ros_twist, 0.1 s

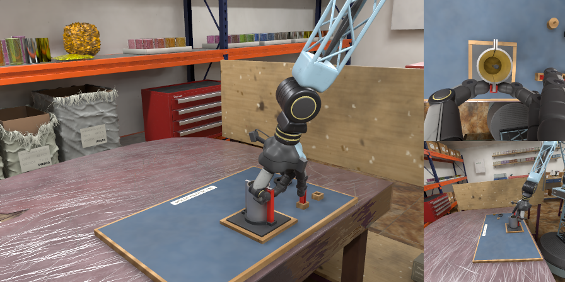R 664 207 108, 29 -9 -95, -13 -99 5, 13, tips 0 -21 157, 30 108 170, 0 15 159, -30 95 176. Base. Camera 200 962 523, 63 -72 -29, -76 -65 -3

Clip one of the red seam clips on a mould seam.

twist: {linear: {x: 0.000, y: 0.000, z: 0.000}, angular: {x: 0.00, y: 0.00, z: 0.00}}
gripper: {position: 0.034}
thumb: {thumb_x: 0.000, thumb_y: -0.037, thumb_z: -0.002}
index: {index_x: 0.000, index_y: 0.020, index_z: -0.020}
middle: {middle_x: 0.000, middle_y: 0.046, middle_z: -0.003}
ring: {ring_x: 0.000, ring_y: 0.060, ring_z: -0.030}
cmd_vel: {linear: {x: 0.000, y: 0.000}, angular: {z: 0.00}}
